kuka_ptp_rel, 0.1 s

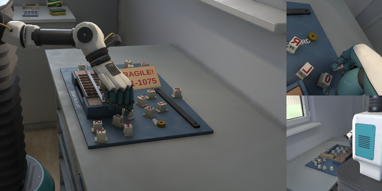R joints 28 33 62 8 -62 35, 527 -573 66, 0 0 -100, 70 -71 0, 25, tips 15 19 124, 15 74 126, 6 44 74, -10 40 66, -22 39 59. Torso joints 412. Base. Camera 427 -1546 548, 16 90 -41, 99 -15 5

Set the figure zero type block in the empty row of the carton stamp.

PTP_REL {A1 0.05, A2 -0.39, A3 -1.28, A4 -0.50, A5 1.39, A6 0.09}
GRIP(19.8)
SET_index({index_x 0.1, index_y -2.6, index_z 0.0})
